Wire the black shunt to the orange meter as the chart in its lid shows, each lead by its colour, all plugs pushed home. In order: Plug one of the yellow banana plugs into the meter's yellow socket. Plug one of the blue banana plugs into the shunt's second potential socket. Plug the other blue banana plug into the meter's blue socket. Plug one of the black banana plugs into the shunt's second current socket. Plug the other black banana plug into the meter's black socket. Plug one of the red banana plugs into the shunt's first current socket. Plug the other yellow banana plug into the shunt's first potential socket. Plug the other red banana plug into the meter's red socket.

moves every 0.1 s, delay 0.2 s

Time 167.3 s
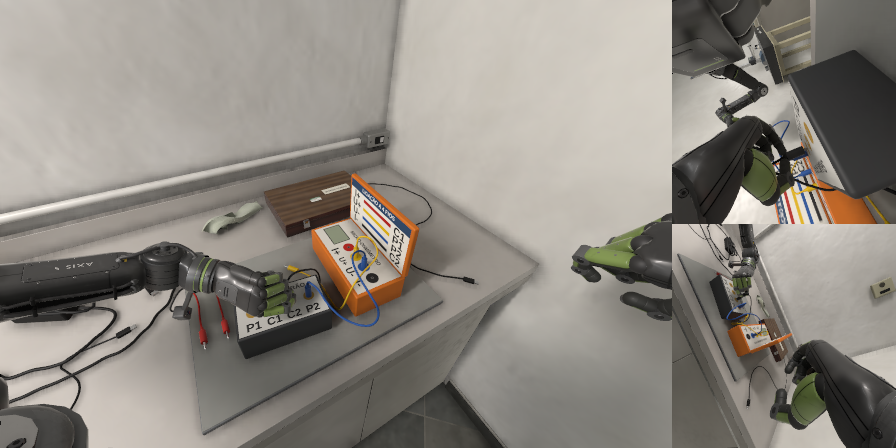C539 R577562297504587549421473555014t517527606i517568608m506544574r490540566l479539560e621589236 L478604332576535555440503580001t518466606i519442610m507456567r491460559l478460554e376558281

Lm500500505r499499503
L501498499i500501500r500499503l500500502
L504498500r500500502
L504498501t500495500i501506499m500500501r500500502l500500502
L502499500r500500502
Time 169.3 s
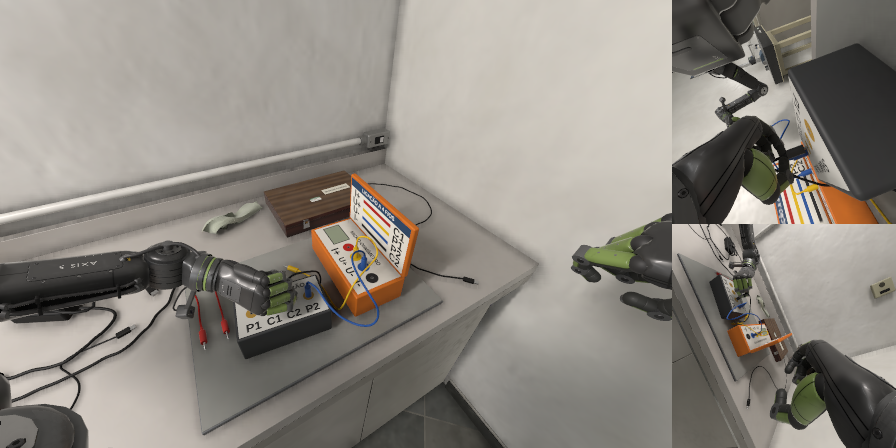C539 R577562297504587549421473555014t517527606i517568608m506544574r490540566l479539560e621589236 L479604333576535555440503580000t518462605i519448607m507457569r491460561l479461554e376558282

hold
Lt503483490i504517488m500499498r499499498l500499499
hold
hold
Lm500499499r500498499l500499499
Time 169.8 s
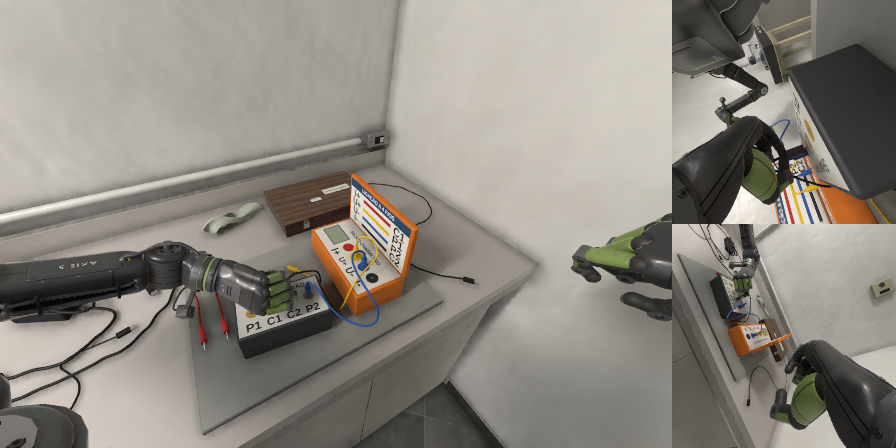C539 R577562297504587549421473555014t517527606i517568608m506544574r490540566l479539560e621589236 L479604333576535555440503580000t518462605i519448608m507457565r491459557l479460552e376558282

hold
hold
hold
hold
hold
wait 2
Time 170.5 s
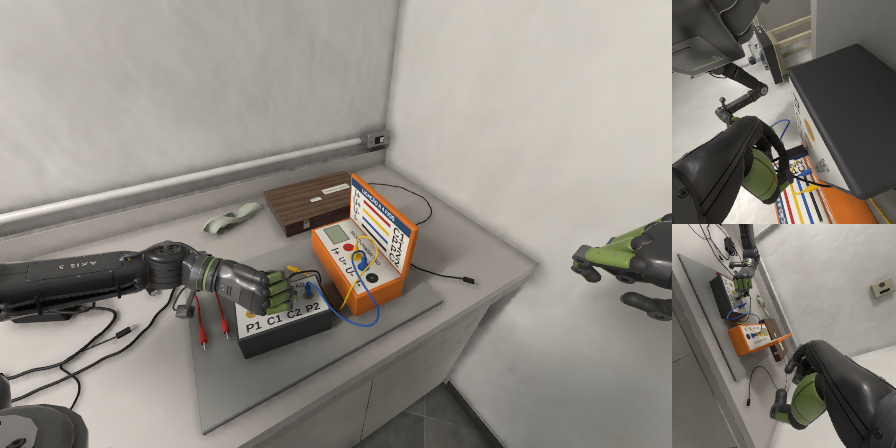C539 R577562297504587549421473555014t517527606i517568608m506544574r490540566l479539560e621589236 L479604333576535555440503580000t518461605i519448608m507455563r490457556l478458551e376558282

hold
hold
hold
hold
hold
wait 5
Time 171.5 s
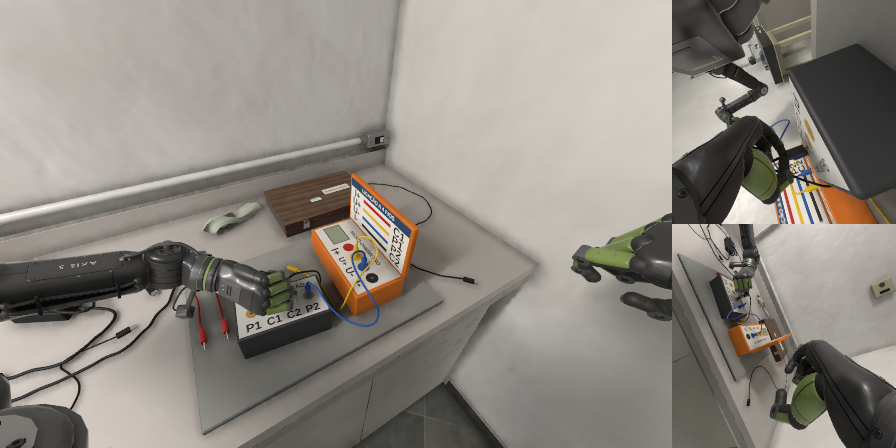C539 R577562297504587549421473555014t517527606i517568608m506544574r490540566l479539560e621589236 L479604333576535555440503580000t518461605i519448608m507455563r490457556l478458551e376558282

hold
hold
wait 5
L500500499
L499502499
L499503499
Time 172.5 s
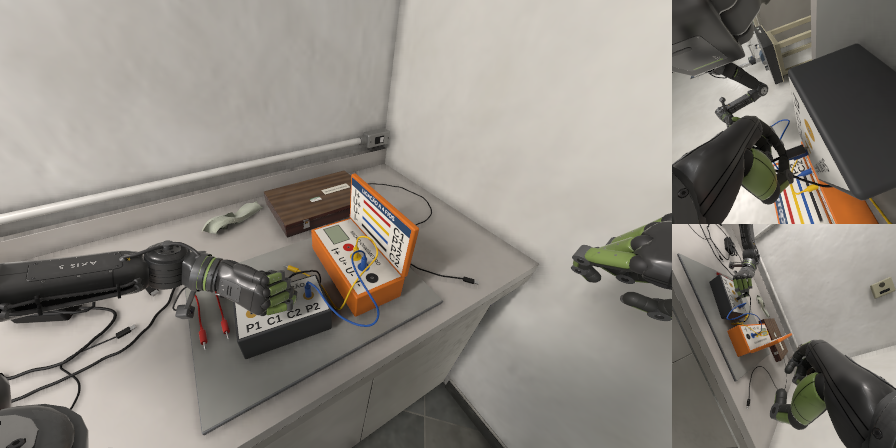C539 R577562297504587549421473555014t517527606i517568608m506544574r490540566l479539560e621589236 L479604333576535555440503580000t518461605i519448608m507455563r490457556l478458551e376558282

L499505499
L499506499
L499507499
L498509499
L498510498
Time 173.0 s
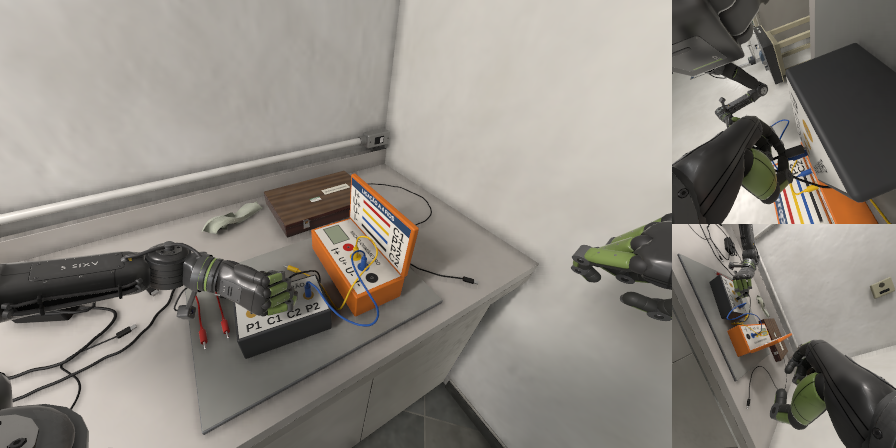C539 R577562298504587549421473555014t517527606i517568608m506544574r490540566l479539560e621589236 L479604333576534555440503580000t517460604i519448608m507455563r490457556l478458551e376559283

L498512498
L497514499
L498499500500500500500
L497499500
hold
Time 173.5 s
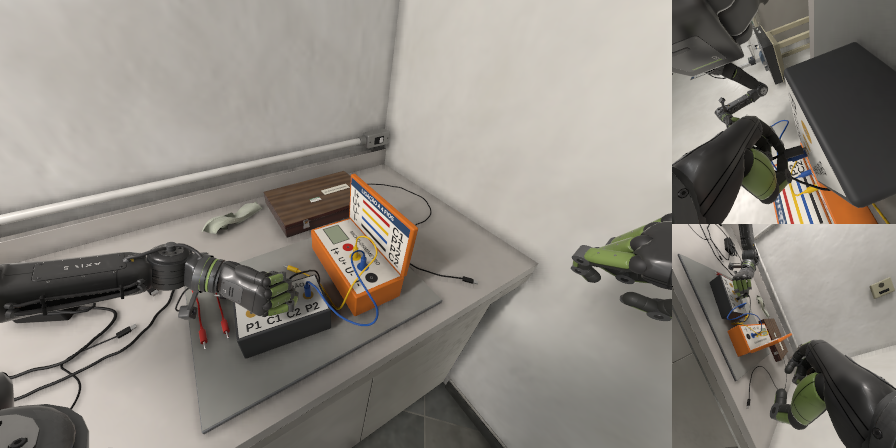C539 R576562298504587549421472555014t517527606i517568608m506544574r490540566l479539560e621590236 L480605333576534555440503580000t516460604i519448607m507455563r490457556l478458551e376559283

Lt503483490i504516488
hold
hold
L497501497t503483489i504517487
L497500497
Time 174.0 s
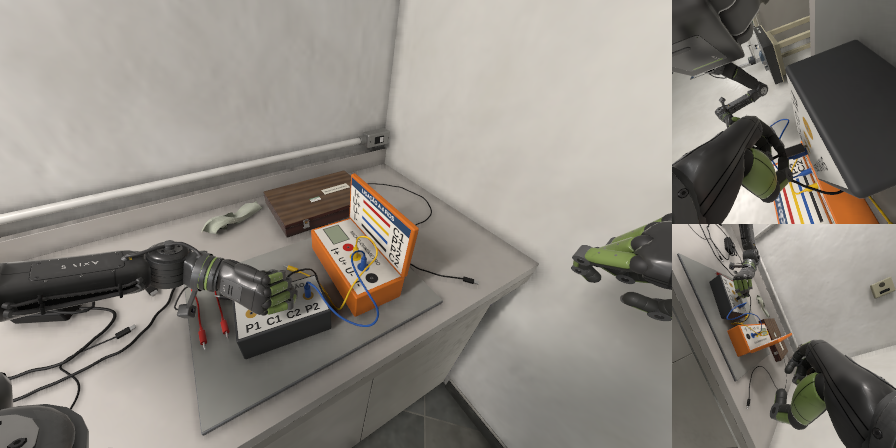C539 R576562297504587549421473555014t517527606i517568608m506544574r490540566l479539560e621589236 L480604333576534555440503580000t518459605i519450607m507455563r490457556l478458551e376559282

L498499497
L498498497
L498499497500500500500t502490495i502509492m500500502r500501502l500501501
L498499497t500504500i499493498m500501503r500501503l501502505
Lt500515501i498482500m499501509r500502508l500501506
Lt499517502i497481500m499500507r500501505l501502507
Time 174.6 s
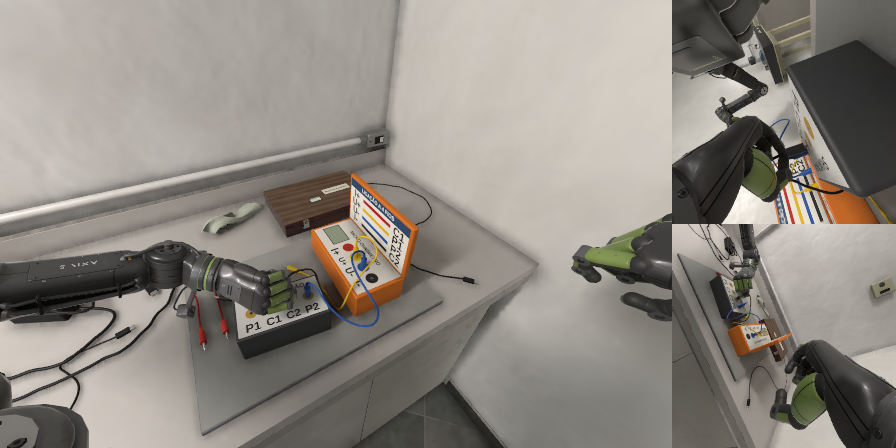C539 R576562297504587549421473555014t517527606i517568608m506544574r490540566l479539560e621589235 L479604333576534555440503580000t517459606i519450608m507455563r490457556l478458551e376558282

Lt500515501i498485501m500500507
Lt499507500i499495500m500501503r500500502
Lt500502499m500501502l500500501
Li500501500r500500502
Lt500499500r500500502
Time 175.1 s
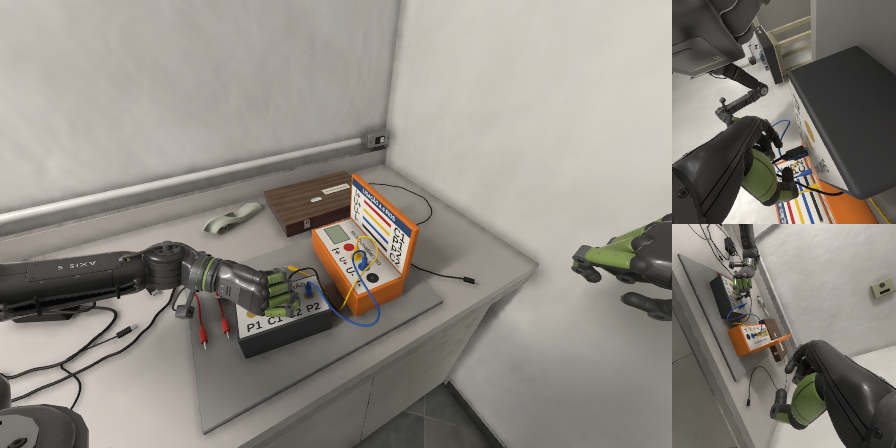C539 R577562297504587549421473555014t517527606i517568608m506544574r490540566l479539560e622589236 L479604333576534555440503580019t517477607i517429608m506456573r490459563l479461559e376558282

hold
Lr500501501
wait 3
L499498498t501495500i501505500
L498498497
L499498497i501505500
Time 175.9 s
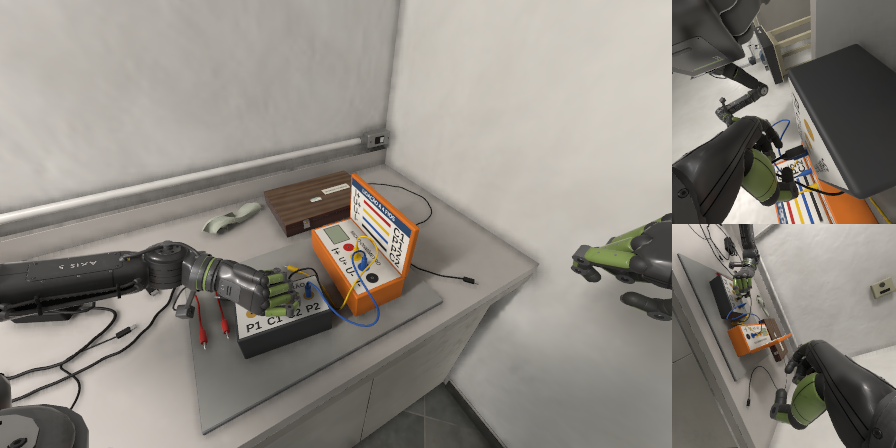C539 R577562297504587549421473555014t517527606i517568608m506544574r490540566l479539560e621589236 L479604333576534555440503580018t517476607i517430608m506457574r490460566l479461560e376558282

Li500505500
Lt500499500i500505500
Lt500498500i500505500
Lt500497500i501505500
Lt500496500i501505500
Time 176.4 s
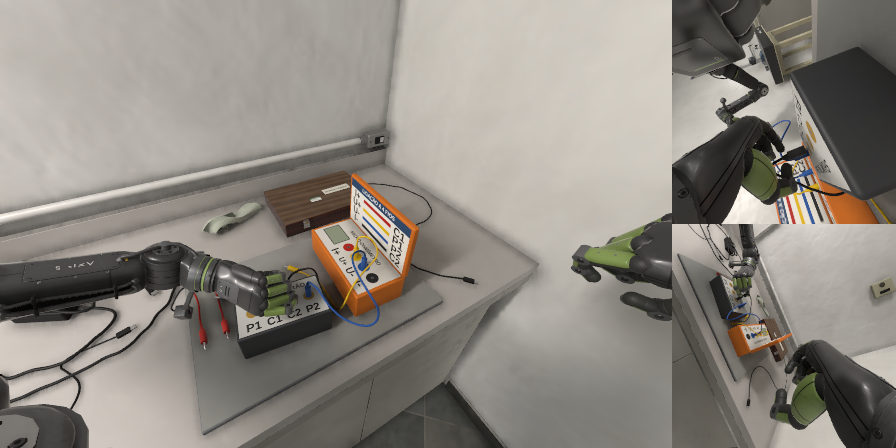C539 R577562297504587549421473555014t517527606i517568608m506544574r490540566l479539560e621589236 L479603332576534555440503580009t518471607i518437608m506457574r490460566l479461560e376558281

Lt500496500i501505500
Lt500497500i500505500
Lt500497500i500505500
Lt500497500i500505500
Lt500499500i500501500
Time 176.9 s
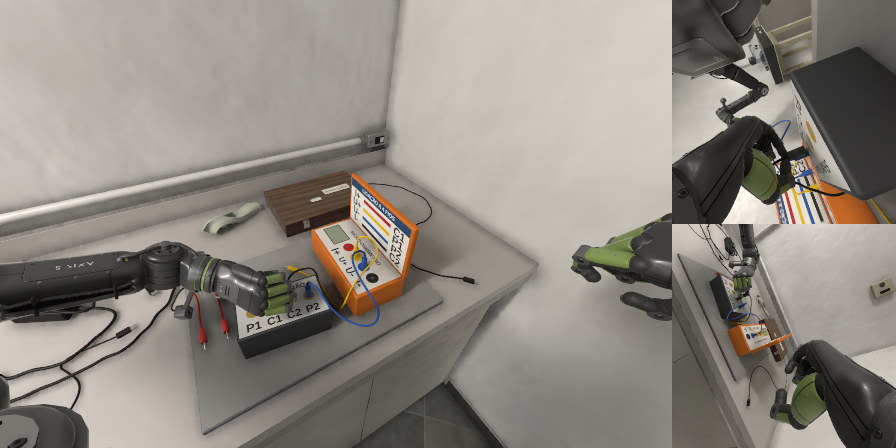C539 R577562297504587549421473555014t517527606i517568608m506544574r490540566l479539560e621589236 L479603332576534555440503580000t518466607i519445608m506457574r490460566l479461560e376558281

Lt501494496i502508495m500500499r500500499l500500499
Lt501486491i503514490m500500497r500500497l501500497
Lt502481487i504519485
Lt502483490i503517488m500500497r500500497l501499497
Lt502484491i503515489m500500497r500500497l501500497
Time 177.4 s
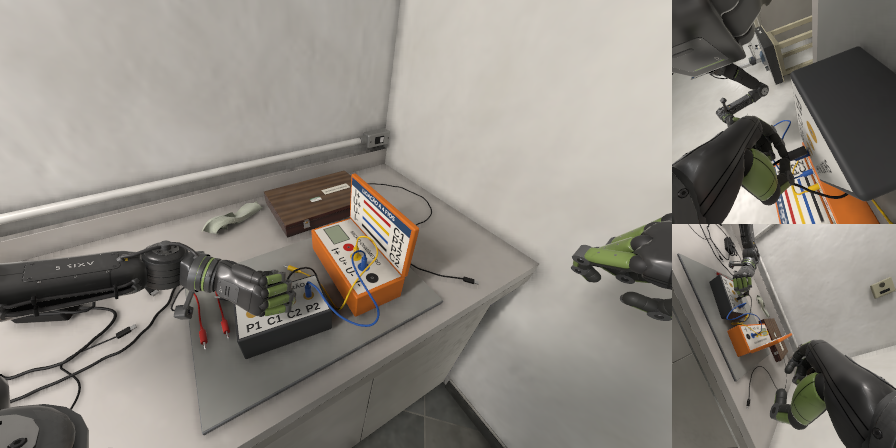C539 R577562297504587549421473555014t517527606i517568608m506544574r490540566l479539560e621589236 L479603332576534555440503580000t518463606i520448608m506457572r490460564l479461558e376558281

Li503516489m500500497r500500497l500500498
Lt502483490m500500497r500500497l500500498
hold
Lt503482489i504517487m500500497r500499497l500499498
L499500499m500500497l500499498
L499502499t503481488i504518486
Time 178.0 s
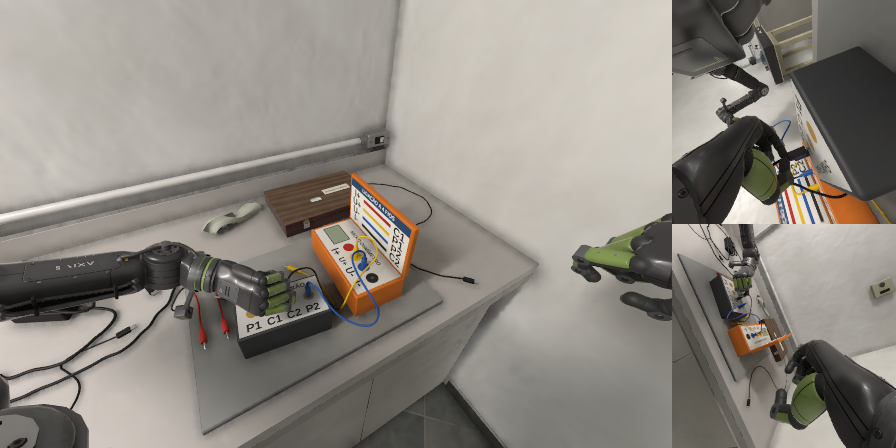C539 R577562297504587549421473555014t517527606i517568608m506544574r490540566l479539560e621589236 L479603332576534555440503580000t518463606i519448608m506457567r491460560l479461554e376558281

L499504499m500499498r499499499l500499499
L499505499
L499506500
L498507500m500499499r500499499l500499499
L498508500
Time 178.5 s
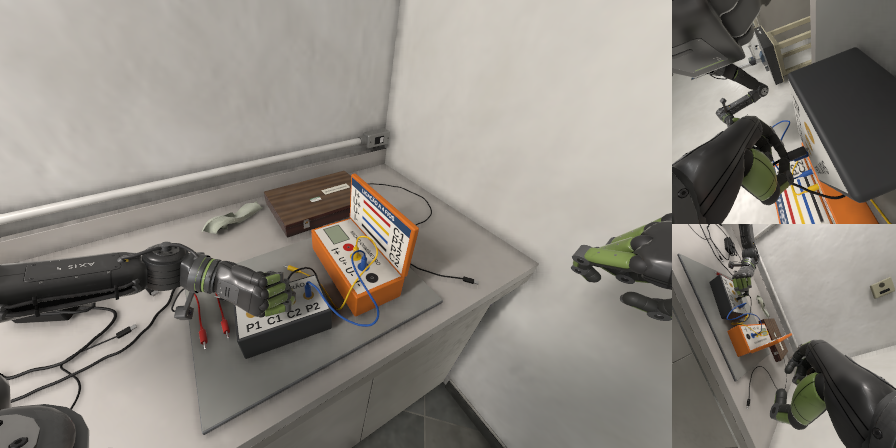C539 R577562298504587549421473555014t517527606i517568608m506544574r490540566l479539560e621589236 L479604332576534555440503580000t517463606i519448608m506456564r490459557l478459552e376558282

L498507500
L498507500
L498509499
L498511500
L497513500
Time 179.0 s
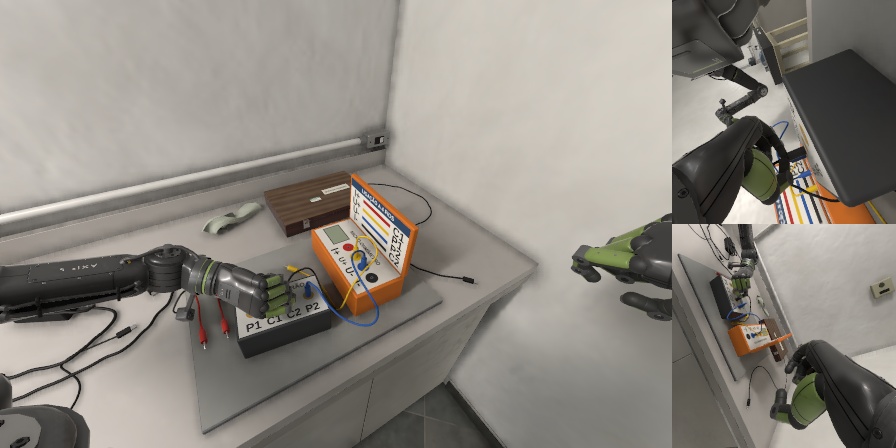C539 R577562298504587549421472555014t517527606i517568608m506544574r490540566l479539560e621590236 L479605332576534555441503580000t517463606i519448608m506455562r490458556l478458551e376558282

L497514499
L497516499
L497518499
L499500501499500500500
L499500502500500500500
